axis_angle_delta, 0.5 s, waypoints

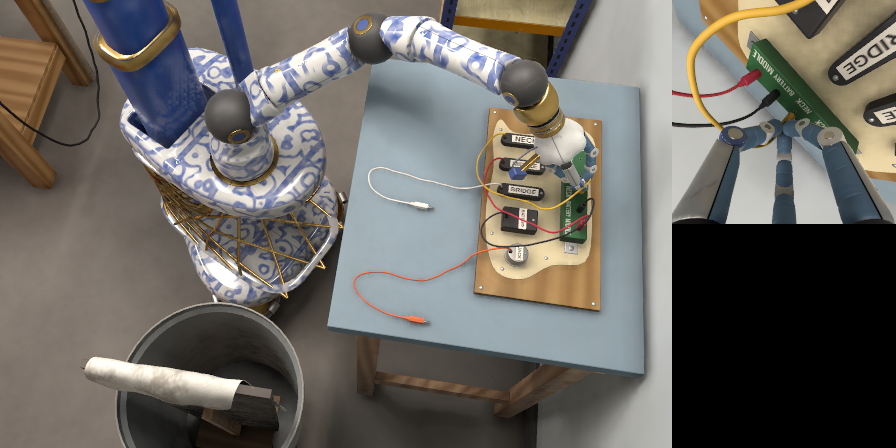R 713 244 80, 63 9 -77, -51 80 -33, 2, tips 0 -10 146, 7 4 145, -8 5 146. Base. Camera 707 -436 1163, -26 29 -92, 80 60 -3

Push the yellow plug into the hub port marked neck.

position: 0.0 0.2 -1.6; rotation: 0.09 -0.87 0.48 0.1; gripper: 0.0; thumb: 0.0 0.4 -0.2; index: -0.3 -0.2 -0.1; middle: 0.5 -0.4 -0.3
base: 0.0 0.0 0.0
